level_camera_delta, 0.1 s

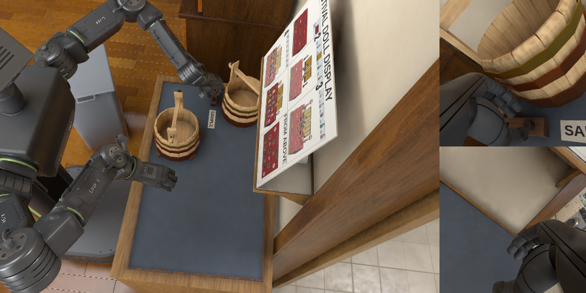R -107 946 383, 11 99 11, 99 -10 -9, 40, tips 13 13 105, 18 65 105, 4 65 106, -11 66 102, -23 67 92. L 48 1112 808, 0 100 0, -85 0 -52, 20, tips 12 -23 104, 19 -56 105, 6 -56 105, -8 -34 56, -18 -33 50. Base. Camera 1183, 6 89 46, 100 -6 0

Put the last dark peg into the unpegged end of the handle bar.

R500500500500500500499t500500500i500500500m500500500r500500500l500500500 L501508500500500500501t500500500r500500500l500500500 B500500500
